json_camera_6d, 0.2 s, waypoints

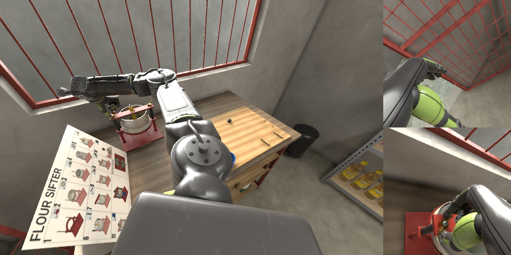R -401 -66 703, -1 74 67, 0 -67 74, 11, tips 10 28 124, 16 65 125, 7 43 73, -10 40 65, -21 39 59. L -399 415 -126, -1 74 67, 100 -1 3, 96, tips 15 12 123, 21 -106 124, 4 -106 125, -13 -107 122, -28 -104 102. Base. Head -81 42. Camera 640, 0 -74 -67
{"right": {"position": [-0.401, -0.066, 0.703], "rotation": [-1.000, -0.005, -0.009, -0.003, -0.672, 0.740], "gripper": 0.011, "thumb": [0.010, 0.028, 0.124], "index": [0.016, 0.065, 0.125], "middle": [0.007, 0.043, 0.073], "ring": [-0.010, 0.040, 0.065], "little": [-0.021, 0.039, 0.059]}, "left": {"position": [-0.399, 0.415, -0.126], "rotation": [-0.026, -0.672, 0.740, 1.000, -0.008, 0.028], "gripper": 0.096, "thumb": [0.015, 0.012, 0.123], "index": [0.021, -0.106, 0.124], "middle": [0.004, -0.106, 0.125], "ring": [-0.013, -0.107, 0.122], "little": [-0.028, -0.104, 0.102]}, "base": [0.000, 0.000, 0.000], "head": [-1.422, 0.732]}

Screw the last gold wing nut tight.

{"right": {"position": [-0.399, -0.068, 0.702], "rotation": [-0.960, 0.181, -0.215, -0.281, -0.645, 0.710], "gripper": 0.016, "thumb": [0.016, 0.024, 0.125], "index": [0.015, 0.069, 0.125], "middle": [0.007, 0.043, 0.074], "ring": [-0.010, 0.041, 0.065], "little": [-0.021, 0.039, 0.059]}, "left": {"position": [-0.399, 0.415, -0.127], "rotation": [-0.026, -0.672, 0.740, 1.000, -0.008, 0.028], "gripper": 0.096, "thumb": [0.015, 0.012, 0.123], "index": [0.021, -0.106, 0.124], "middle": [0.004, -0.106, 0.125], "ring": [-0.013, -0.107, 0.122], "little": [-0.028, -0.104, 0.102]}, "base": [0.000, 0.000, 0.000], "head": [-1.420, 0.732]}
